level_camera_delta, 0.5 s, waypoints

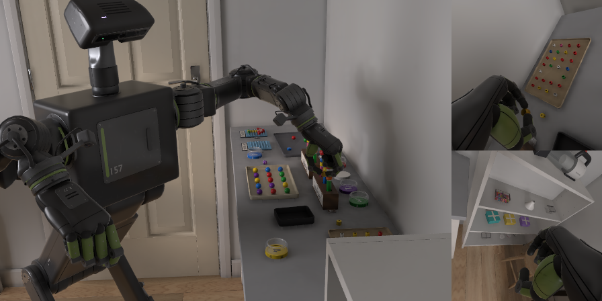R -218 421 674, 1 100 0, 82 0 -57, 13, tips 17 27 106, 18 67 107, 7 44 74, -10 40 66, -21 39 60. L 239 514 1214, 0 100 1, -84 0 54, 2, tips 17 -34 106, 18 -59 108, 7 -44 69, -10 -41 61, -21 -40 55. Base. Camera 660, -1 34 94, 100 4 0

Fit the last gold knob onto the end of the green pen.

R500500500500500500501t500499500i500500500m500500500r500501500l500500500 L511462541501429500499t500499499i500501499m500500500r500500500l500500500 B500500500
